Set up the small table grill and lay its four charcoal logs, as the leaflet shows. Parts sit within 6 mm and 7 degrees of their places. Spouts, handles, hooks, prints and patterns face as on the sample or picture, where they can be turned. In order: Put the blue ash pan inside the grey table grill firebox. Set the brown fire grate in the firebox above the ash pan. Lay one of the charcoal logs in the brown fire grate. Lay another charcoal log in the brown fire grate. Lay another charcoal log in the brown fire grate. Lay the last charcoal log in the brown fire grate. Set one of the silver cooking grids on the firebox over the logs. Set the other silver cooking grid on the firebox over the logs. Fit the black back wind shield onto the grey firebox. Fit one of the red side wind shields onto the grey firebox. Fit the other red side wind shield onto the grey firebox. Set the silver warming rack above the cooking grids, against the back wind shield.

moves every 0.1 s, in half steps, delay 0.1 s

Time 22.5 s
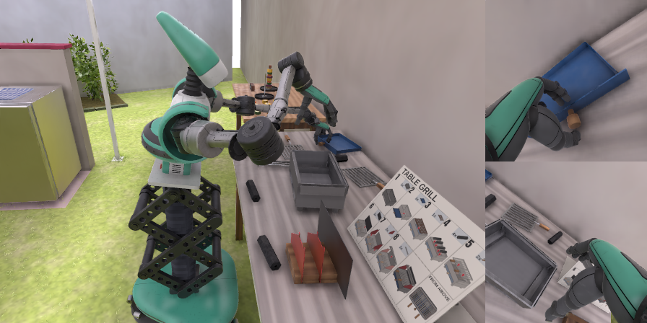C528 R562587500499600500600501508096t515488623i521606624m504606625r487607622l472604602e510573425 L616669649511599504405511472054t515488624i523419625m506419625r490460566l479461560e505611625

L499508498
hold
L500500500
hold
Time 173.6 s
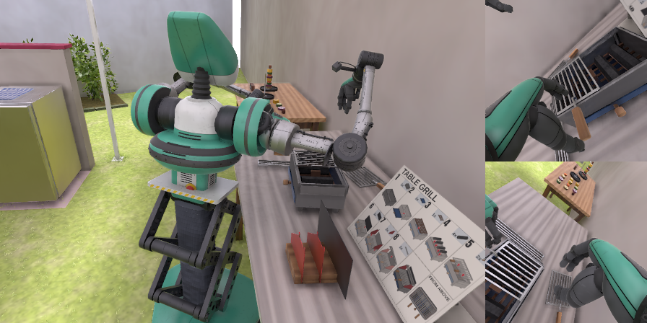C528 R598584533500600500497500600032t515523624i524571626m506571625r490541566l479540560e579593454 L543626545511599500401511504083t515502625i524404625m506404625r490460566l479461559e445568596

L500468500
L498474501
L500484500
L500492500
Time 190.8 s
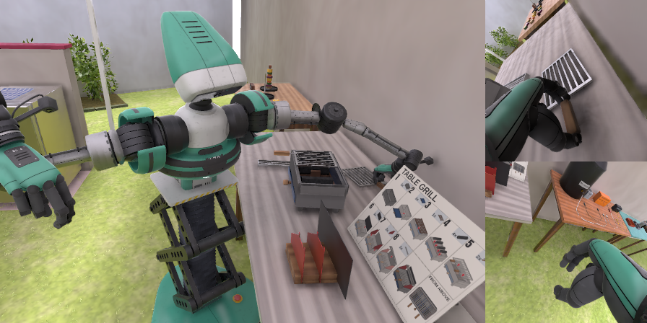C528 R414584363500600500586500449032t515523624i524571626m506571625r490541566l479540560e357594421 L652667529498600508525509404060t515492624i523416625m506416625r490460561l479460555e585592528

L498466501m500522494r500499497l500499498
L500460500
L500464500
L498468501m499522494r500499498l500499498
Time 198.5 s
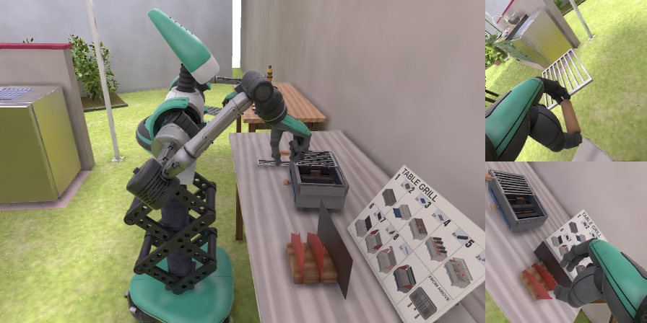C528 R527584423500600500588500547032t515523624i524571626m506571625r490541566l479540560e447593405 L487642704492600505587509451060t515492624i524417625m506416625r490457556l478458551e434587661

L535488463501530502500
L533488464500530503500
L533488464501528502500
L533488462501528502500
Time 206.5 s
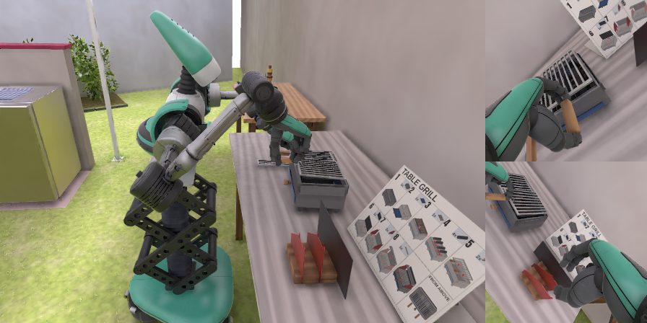C528 R527585423500600500588500547032t515523624i524571626m506571625r490541566l479540560e449595405 L540627509504600499400505506060t515492624i524417625m506416625r490457556l478458551e517589597

hold
hold
hold
hold
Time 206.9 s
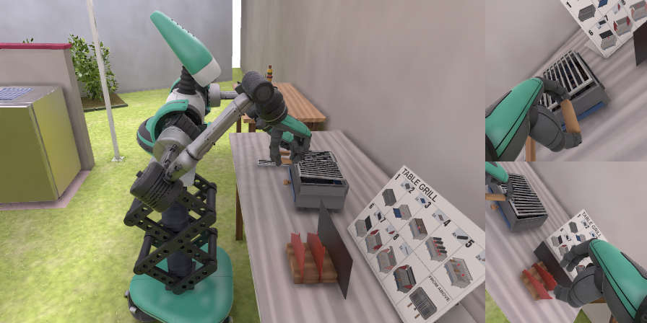C528 R527585423500600500588500547032t515523624i524571626m506571625r490541566l479540560e449595405 L540628509505600499400505507060t515492624i524417625m506416625r490457556l478458551e517589597

L500496503
L500500503502500496500
L500504503
L501510502
L501512502500498497500
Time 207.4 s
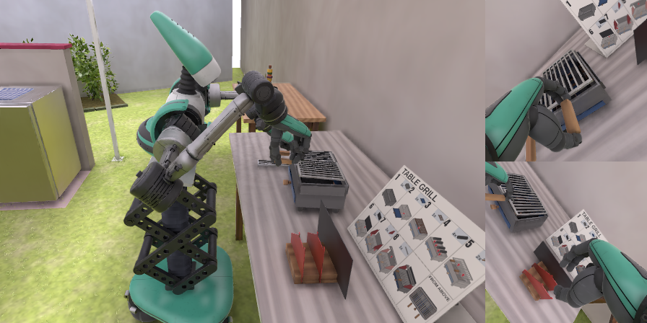C528 R527585423500600500588500547032t515523624i524571626m506571625r490541566l479540560e449595405 L540629510505600500400505507060t515492624i524417625m506416625r490457556l478458551e517589597

L500514500
L500512500
L503508500
L506504501
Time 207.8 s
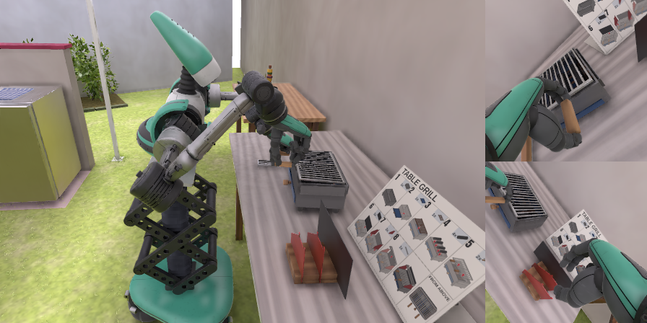C528 R527585423500600500588500547032t515523624i524571626m506571625r490541566l479540560e449595405 L540632510504600500400504506060t515492624i524417625m506416625r490457556l478458551e517591597

L506502501
L504500499499500496500
L503500500499500493500
L498502501
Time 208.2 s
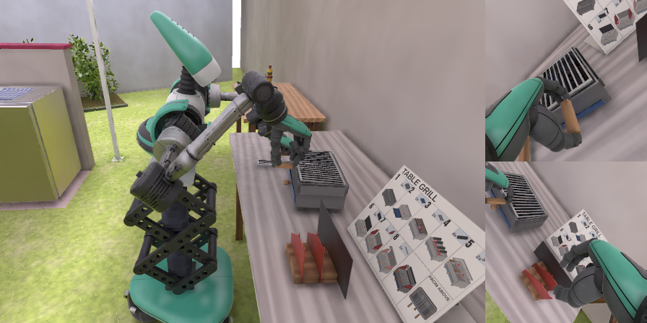C528 R527585423500600500588500547032t515523624i524571626m506571625r490541566l479540560e449595405 L541634510505600500400505506060t515492624i524417625m506416625r490457556l478458551e517592597

L498504501499500493500
L497506500499500493500
L496506501499500493500
L496506501499500493500
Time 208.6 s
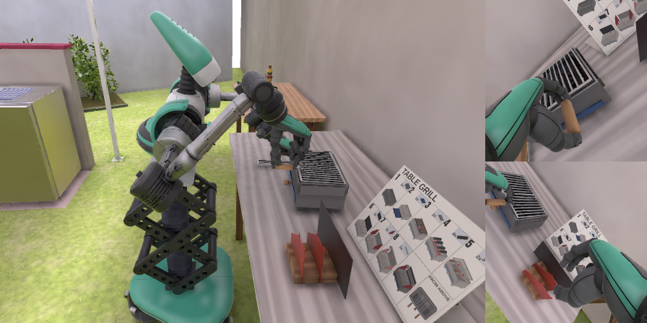C528 R527585423500600500588500547032t515523624i524571626m506571625r490541566l479540560e449595405 L541635510508600500400508506060t515492624i524417625m506417625r490457556l478458551e517592597

L496504501499500493500
L497502500
L497502500
L497500500
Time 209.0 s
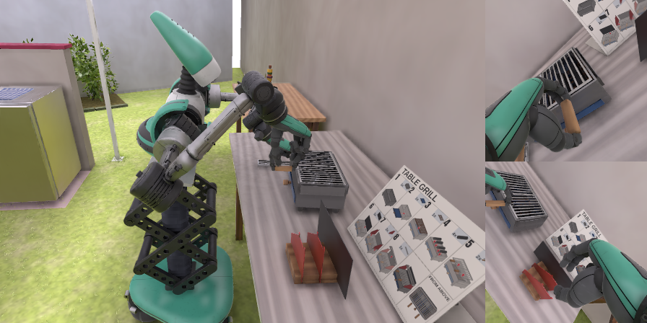C528 R527585423500600500588500547032t515523624i524571626m506571625r490541566l479540560e449595405 L541637510510600499401510506060t515492624i524417625m506417625r490457556l478458551e517593597

hold
hold
L498500501500500500500t503467495i498517498m500517496
Lt501489500i499506500m500506499
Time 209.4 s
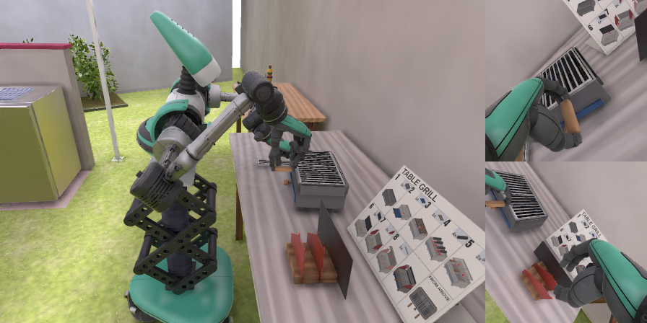C528 R527585423500600500588500547032t515523624i524571626m506571625r490541566l479540560e449595405 L540637510510600499401510506060t515492624i524417625m506417625r490457556l478458551e517593597

Lt500501500i500499500m500499500
Lt500501500
Lt500501500i500498500m500498500
Lt500501500i500498500m500498500
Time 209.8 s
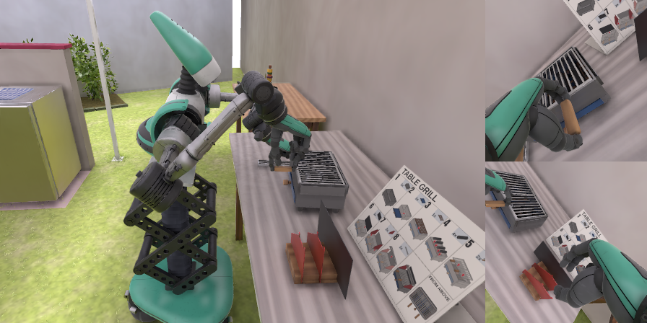C528 R527585423500600500588500547032t515523624i524571626m506571625r490541566l479540560e449595405 L540637510510600499401510506065t515495624i524415625m506415625r490457556l478458551e517593597

Lt500505500i500494500m500494500r500501501l500501501
Lt500507500i500489500m500490500r500500503
Lt500504500i500492500m500492500r500501504l501502505
Lt500501500i500497500m500496500r500503505l501501504
L500498500t500498500m501500500r500502506l501502504
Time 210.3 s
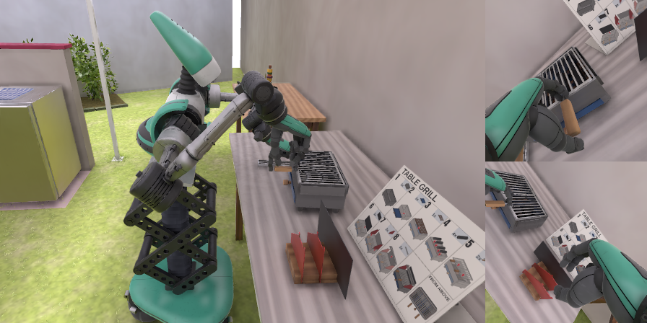C528 R527585423500600500588500547032t515523624i524571626m506571625r490541566l479540560e449595405 L540637510510599499401510506080t515501624i524405626m506406626r490457559l478460553e517593597

L500496500i500501500m500502500r500500504l500500504
L498492501i500502500r500499503l500500504
L497486500m500502500r500500502l500500502
L497478500l501500501
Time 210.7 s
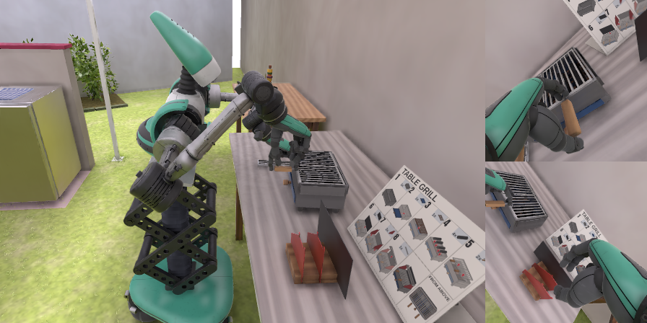C528 R527585423500600500588500547032t515523624i524571626m506571625r490541566l479540560e449595405 L540636510510599499401510506078t515499624i524406626m506407626r490459564l478461558e517593597

L497472500r500501501e500480497
L496468501
L496472501
L497482500
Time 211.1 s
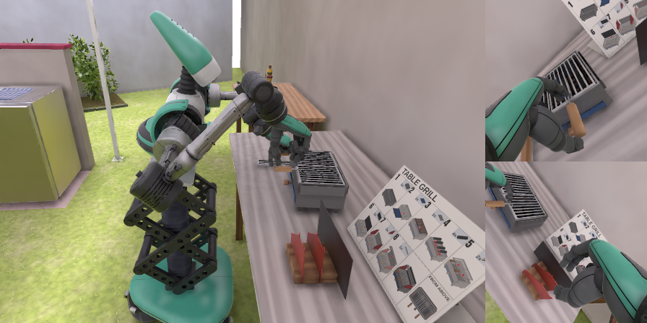C528 R527585423500600500588500547032t515523624i524571626m506571625r490541566l479540560e449595405 L540631510510599499401510506077t515499624i524407626m506408626r490460566l479461559e517590597

L500490500
L500496500
hold
hold
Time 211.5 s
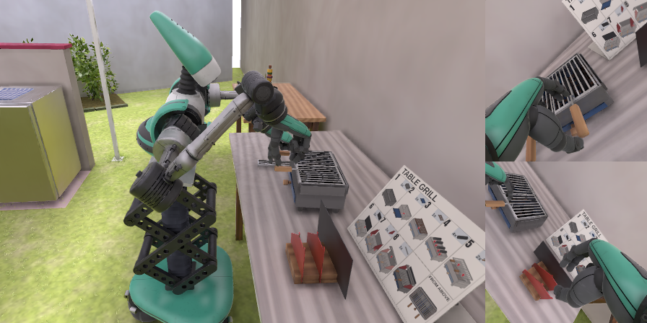C528 R527585423500600500588500547032t515523624i524571626m506571625r490541566l479540560e449595405 L539628510510599499401510506077t515499624i524407626m506408626r490460566l479461559e517589597

B500498498
B498491490
B496482480
B494473470
B492466462
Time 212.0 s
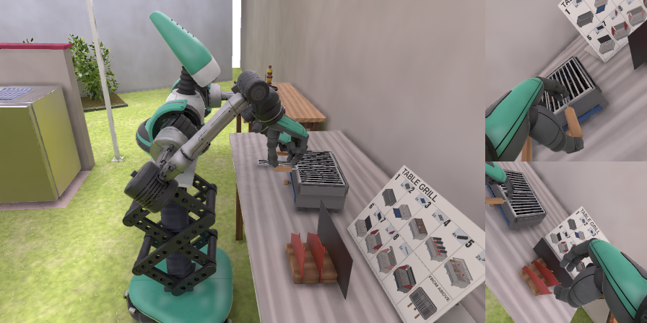C528 R523584418499600500589501545032t515523624i524571626m506571625r490541566l479540560e445595401 L538628504510600498401510509077t515499624i524407626m506408626r490460566l479461559e519589591

B491460456
B490457452
B490457451
B490458453
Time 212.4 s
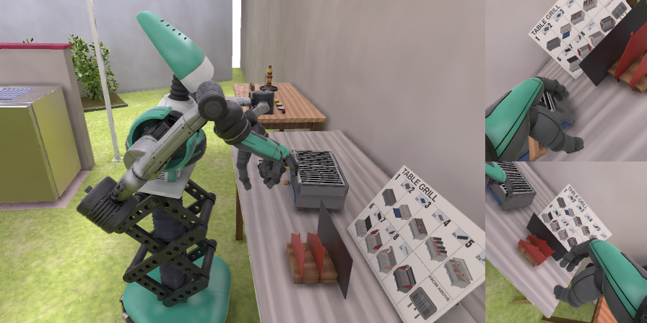C528 R504585389500600500594500533032t515523624i524571626m506571625r490541566l479540560e424595384 L530629474510600498403510521077t515499624i524407626m506408626r490460566l479461559e522589563

B491462457
B492467462
B494474470
B496482480
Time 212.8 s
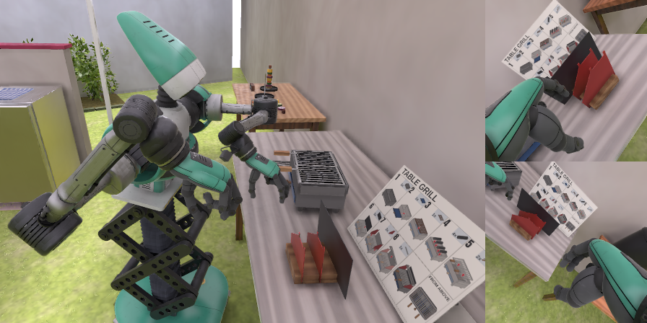C528 R481585364500600501598500520032t515523624i524571626m506571625r490541566l479540560e402595370 L518629444510599497406510534077t515499624i524407626m506408626r490460566l479461559e522589534

B498492491
hold
hold
L508498501500498500500t500495500i500504500m500504500
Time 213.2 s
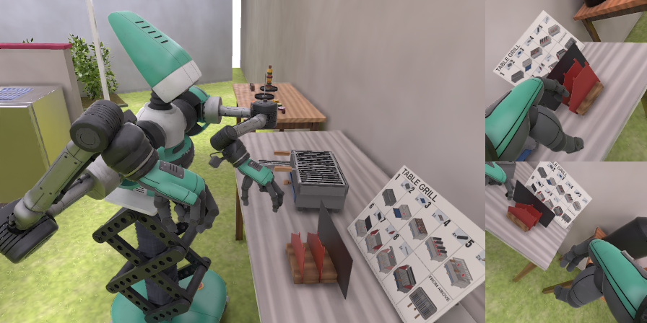C528 R474585358500600501599500516032t515523624i524571626m506571625r490541566l479540560e395595366 L514628437509599497408510537077t515499624i524407626m506408626r490460566l479461559e521589526

L514498495500496500500t500490500i500509500m500510500
L527498489500494500500t500488500i500511500m500512500
L544498489499490498500t500488500i500511500m500512500
L563496487499484498500t500489500i500511500m500512500
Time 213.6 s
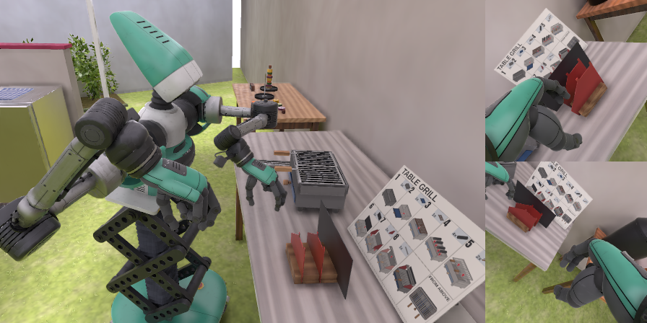C528 R474585358500600500599500517032t515523624i524571626m506571625r490541566l479540560e395595366 L518628436509600497407510535060t515491624i524415626m506416626r490460566l479461559e521589526

L579494484499480498500t500490500i500512500m500513500
L588492480499478496500t500491500i500513500m500512500e495490481
L591494477499478496500t500491500i500506500m500506500e493488475
L593492476499478496500t500495500i500506500m500504500e491492472
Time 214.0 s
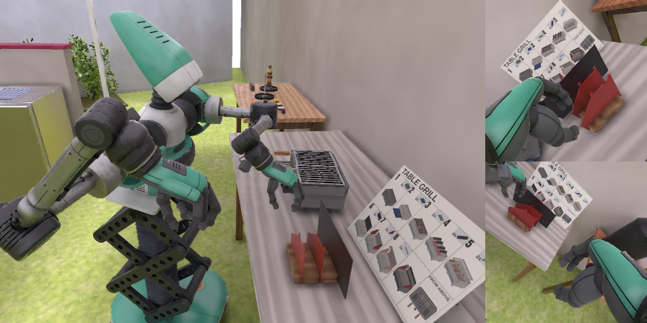C528 R474585358500600500599500517032t515523624i524571626m506571625r490541566l479540560e395595366 L534627433511599498403511521033t515478624i524430626m506431626r490460566l479461559e520588523

L591492477498478497500t501492498i499506499m500506498r500500499e488494461
L588494480498478497500t500499500i500503500m500502500r500500501e485494458
L584494481499480496500t500496499i499503499m500503499r500499500
L571494483499484496500t501487497i499506498m500505498r500499498l500500498
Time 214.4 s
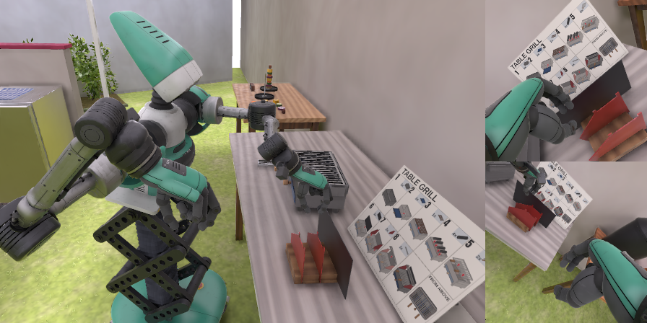C528 R474584358500600500599500517032t515523624i524571626m506571625r490541566l479540560e395595366 L553626428513599499401513505018t516470624i524437625m506438625r490460566l479461559e518587515

L555494486499486496500t500501500i500499500m500499500r499500500l500500501
L534496492t499503501m500497501r500500501l500500501
L518498494499496498500t499507502
L509498498
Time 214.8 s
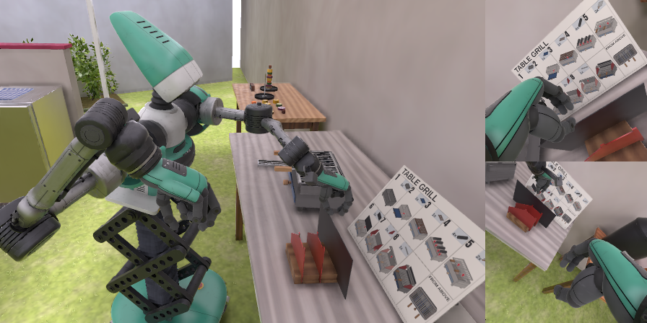C528 R474585358500600500599500517032t515523624i524571626m506571625r490541566l479540560e395595366 L566626425514599501401514495016t515468623i523437625m506438625r490460566l479461559e514586507

hold
hold
hold
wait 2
L498500497
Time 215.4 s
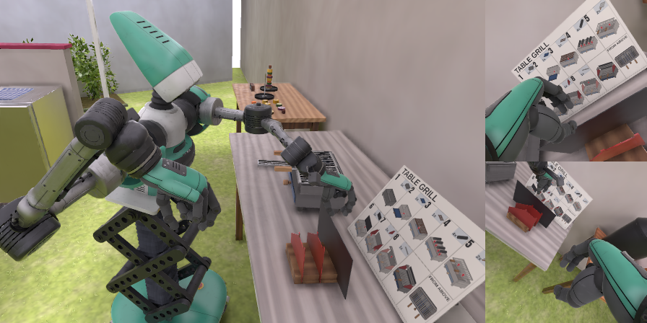C528 R474585358500600500599500517032t515523624i524571626m506571625r490541566l479540560e395595366 L567625424515599501401515494020t515471624i524436625m506436625r490459566l479461560e514586506

hold
hold
hold
L500508500
L500520500
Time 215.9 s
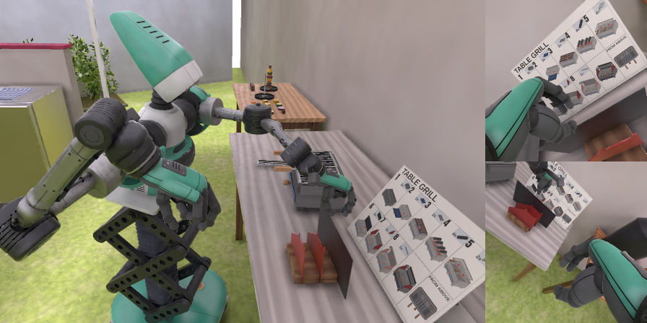C528 R474585358500600500599500517032t515523624i524571626m506571625r490541566l479540560e395595366 L566625424515599501401515494020t515471624i524436625m506436625r490459566l479461560e513586506

L497532500500498500500
L497540500
L499542498
L499534498
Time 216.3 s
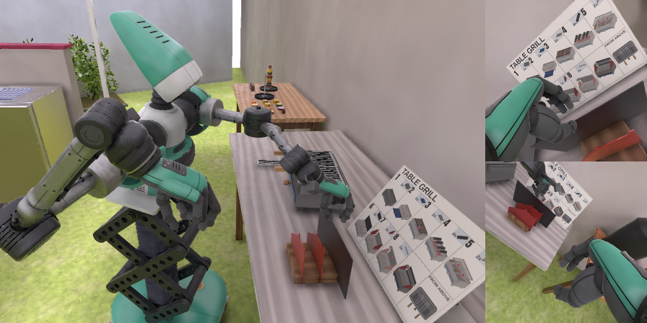C528 R474585358500600500599500517032t515523624i524571626m506571625r490541566l479540560e395595366 L566632424515599501401515494020t515471624i524436625m506436625r490459566l479461560e513590505

L498528501
L498522501
L500516500
L500508500e500496497
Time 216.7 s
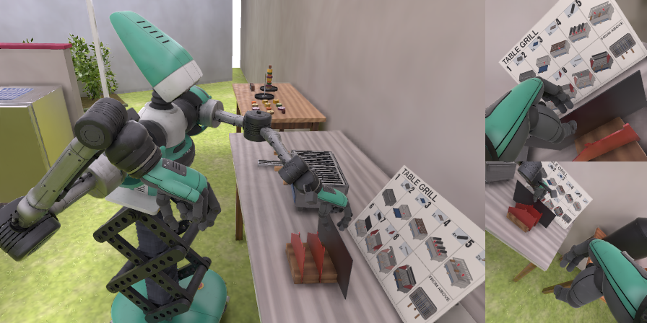C528 R474585358500600500599500517032t515523624i524571626m506571625r490541566l479540560e395595366 L566638424515599501401515494020t515471624i524436625m506436625r490459566l479461560e513593505

L500502500
L500500500
hold
hold
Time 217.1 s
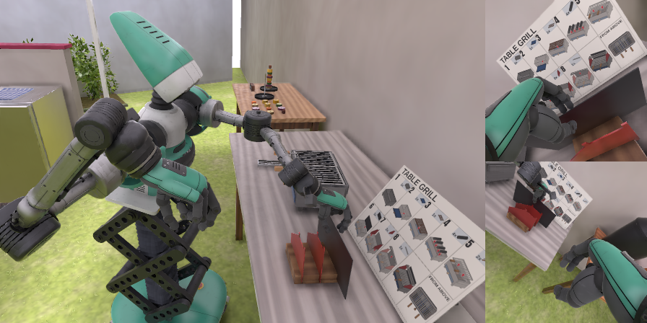C528 R474585358500600500599500517032t515523624i524571626m506571625r490541566l479540560e395595366 L566640424515599501401515494020t515471624i524436625m506436625r490459566l479461560e513593505

Lt500497500i500502500m500503500
Lt500495500i500505500m500505500
Lt500495500m500505500
Lt500495500i500505500m500505500
Lt500496500i500505500m500505500
Lt500496500i500505500m500505500
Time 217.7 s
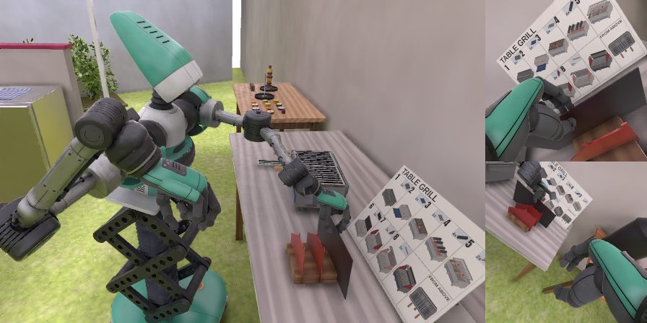C528 R474585358500600500599500517032t515523624i524571626m506571625r490541566l479540560e395595366 L566640424515599501401515494009t515466624i524441625m506441625r490459566l479461560e513593505

Lt500496500i500505500m500505500
Lt500496500i500505500m500505500
Lt500495500i500504500
L500498500t501492497i499503498m500504497r500500499l500500499
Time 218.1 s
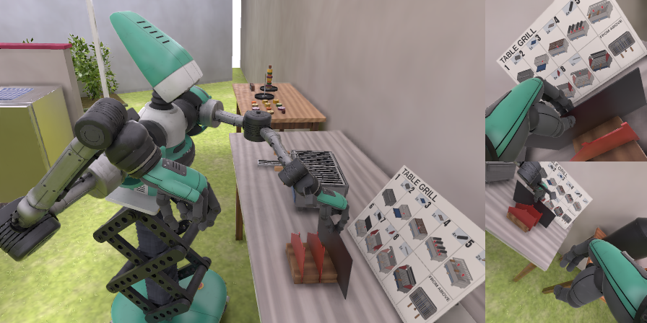C528 R474585358500600500599500517032t515523624i524571626m506571625r490541566l479540560e395595366 L566640424515599501401515494000t515462625i524447626m506447626r490459566l479461560e513593505

L500494500t503478490i497509495m499510494r500500497l500500497
L498486501t505466481i496516492m498516490
L498474501t505464479i496517491m498517489r500500497l501500497
L498462501t505465480i496518491m498518488r500500497l501499497
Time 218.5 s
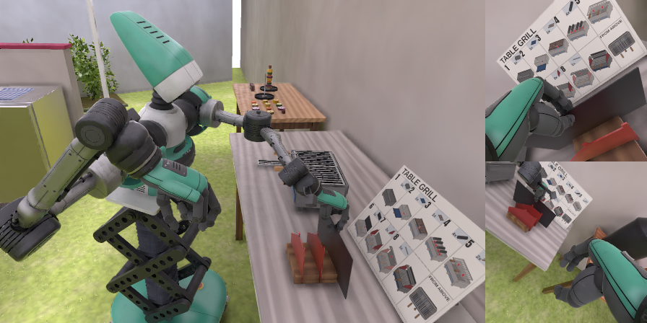C528 R475585358500600500599500517032t515523624i524571626m506571625r490541566l479540560e395595366 L566639424514599501401515494000t515459624i523448625m507448625r490459564l478461558e513592505

L496452501t505466481i495518491r500500497
L496450501r500500497l500499498
L497456500m499518489r500500497l500500498
L497466500
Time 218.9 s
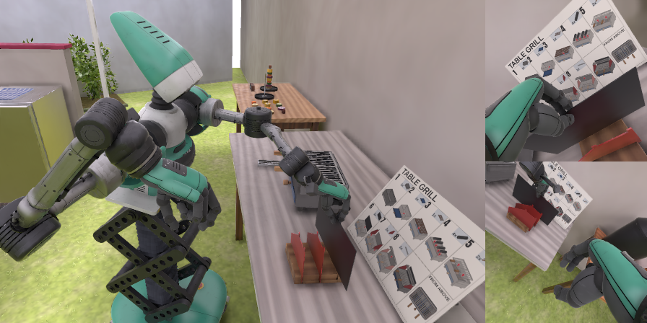C528 R474585358500600500599500517032t515523624i524571626m506571625r490541566l479540560e395595366 L566631424515599501401515494000t515459624i524448625m505448625r490459561l479460554e513589505

L497478500r500499497l500499498
L498488501
hold
Lr499499499l500499499
